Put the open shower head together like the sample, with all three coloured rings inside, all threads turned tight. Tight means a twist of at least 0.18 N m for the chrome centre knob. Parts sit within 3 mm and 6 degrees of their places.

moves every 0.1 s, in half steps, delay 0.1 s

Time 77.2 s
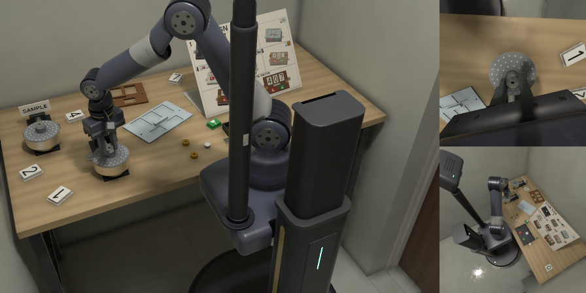C540 R418729514500600500416500446025e482616504

R503498500500608500500
R503498500500608500500
R503498500500610500500
R501498498499610502500
R501498498499608502500
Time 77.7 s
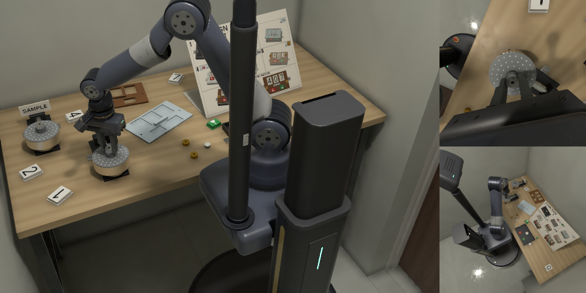C540 R418729514500600500410500544025e482616505

R501498498500608500500
R500498500500608500500
R500498500499608502500
R500498500499610502500
R500498500500608500500
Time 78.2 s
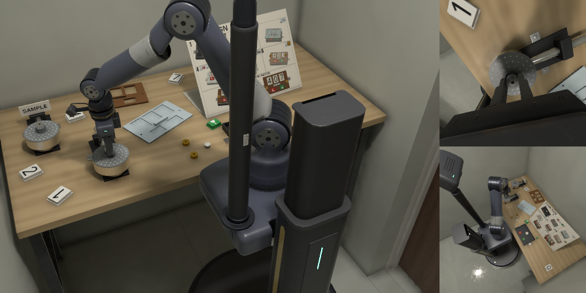C540 R418729514500600500491500600025e482616505

R500498500500608500500
R500496500500608503500
R502496501500610503500
R502496501500608500500
R502496501500608500500
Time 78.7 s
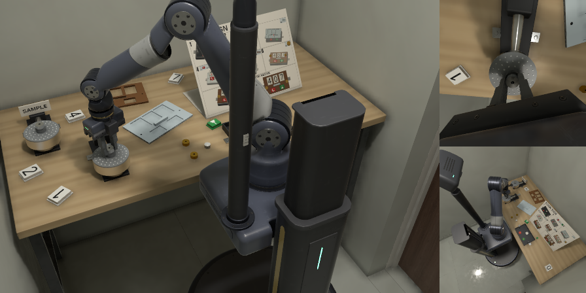C540 R418730514500600500581500559025e482616505

R502496501500608500500
R502496501500608500500
R502496501500610500500
R502496501500608500500
R502496501500608500500
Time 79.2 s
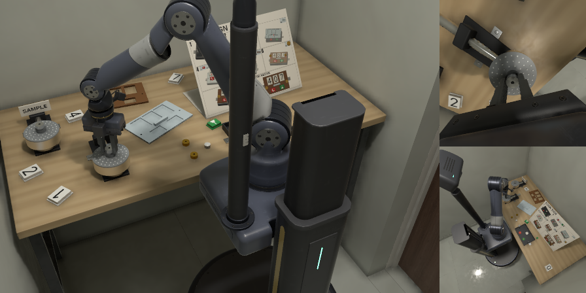C540 R418730514500600500592500461025e482616505

R502496501500608500500
R502496501500608500500
R502496501500608500500
R502496501500586500500
R503496500500540500500
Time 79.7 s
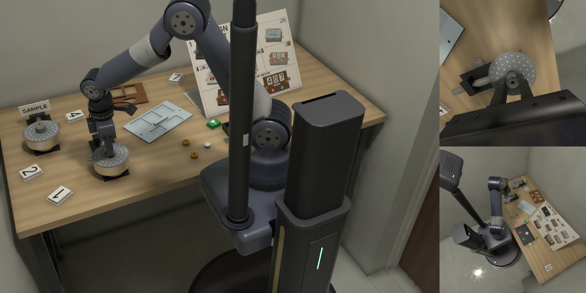C540 R418730514500600500517500401025e482616505

R503496500500510500500
hold
hold
R503496500500500500510
R503496500500500500509
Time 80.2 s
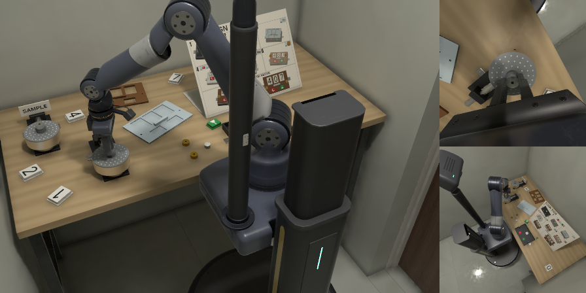C540 R418730514500600500507500400025e482616505

hold
hold
R502500501500474500500
R502500501500430500500
R502498501500402500500
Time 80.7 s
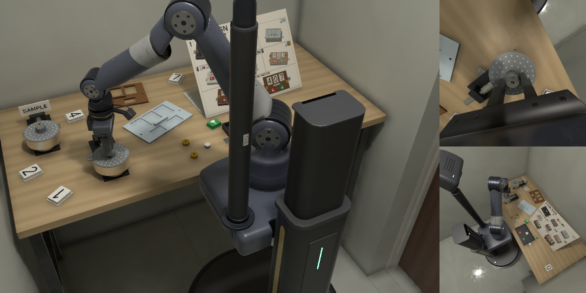C540 R418729514500600500522500402034e482616505

R503498500500394500500
R503498500500390500500
R503500500500390500500
R502500501500394500500
R502498501500392500500
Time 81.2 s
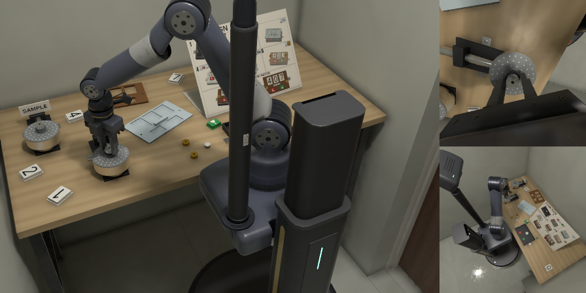C540 R418729514500600500594500466034e482616505

R502498501500390500500
R503498500500392500500
R503500500500392500500
R503498500500392500500
R502498501500392500500
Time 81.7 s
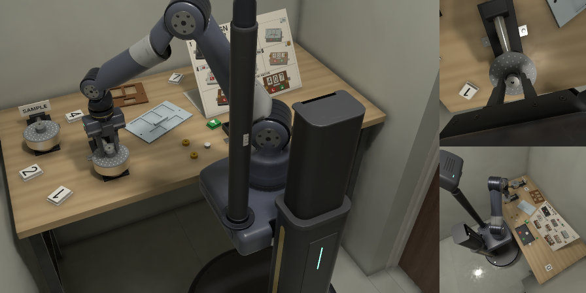C540 R418729514500600500577500563034e482616504

R502498501500392500500
R502500501500390500500
R501500498500392500500
R501498498500392500500
R503498500500392500500
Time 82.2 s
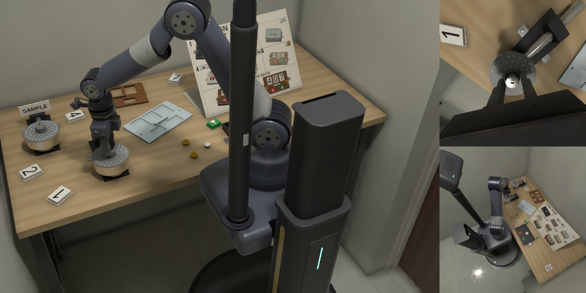C540 R418729514500600500486500599034e482616504

R502498501500390500500
R502498501500390500500
R502498501500392500500
R503500500500392500500
R503500500500392500500
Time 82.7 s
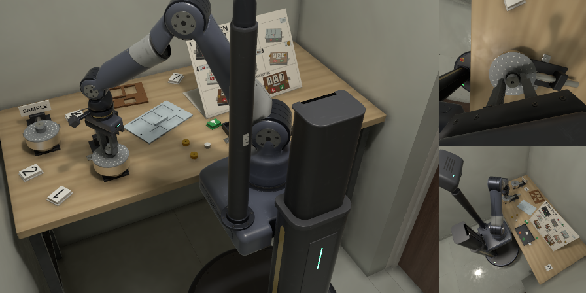C540 R418729514500600500408500539034e482616505

R503498500500390500500
R502498501500392500500
R502498501500390500500
R502500501500392500500
R501498498499392502500
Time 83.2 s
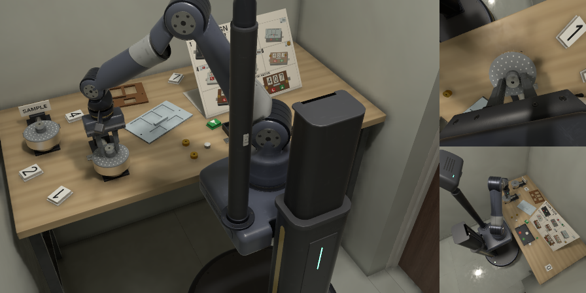C540 R418729514501600500419501441034e482616505

R501498498499416502500
R502498501502458501500
hold
R503498500500500500500
hold
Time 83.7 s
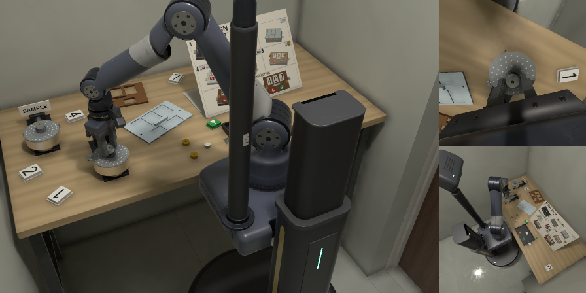C540 R418729514500600500457500410034e482616504

R502500501500502500466
R502500501
hold
hold
R503498500500522500500
R503498500500564500500
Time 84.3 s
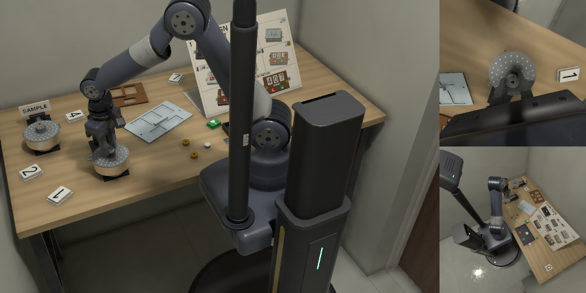C540 R418729514500600500454500411026e482616504

R503498500499594502500
R503498500499604502500
R503498500500604500500
R503498500500604500500
R503498500500604500500
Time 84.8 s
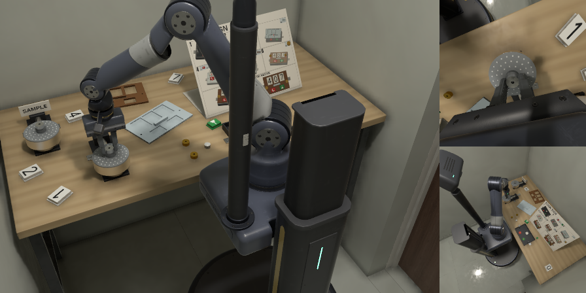C540 R418729514500600500402500480026e482616504

R503498500500604500500
R503498500499604502500
R503498500499602502500
R502498501500604500500
R500498500500606500500
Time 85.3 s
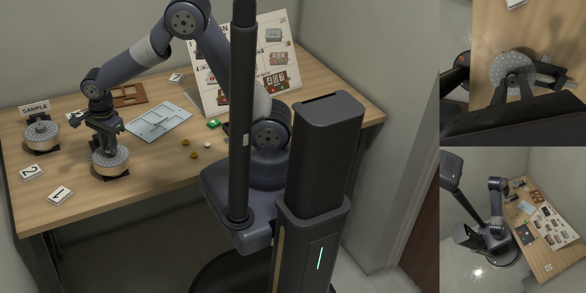C540 R418729514500600500428500570026e482616505

R500498500500606500500
R500498500500604500500
R500498500500604500500
R502498501500604500500
R502498501500604500500
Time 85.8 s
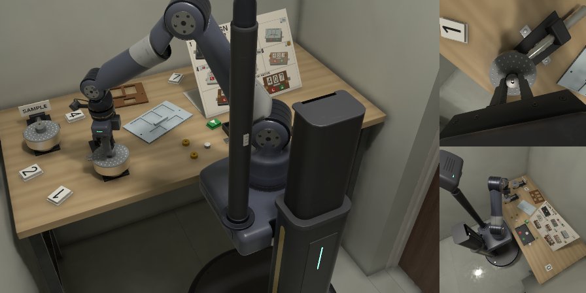C540 R418729514500600500519500598026e482616505

R502498501500604500500
R502498501500604500500
R502498501500604500500
R502498501500598500500
R502496501500588500500
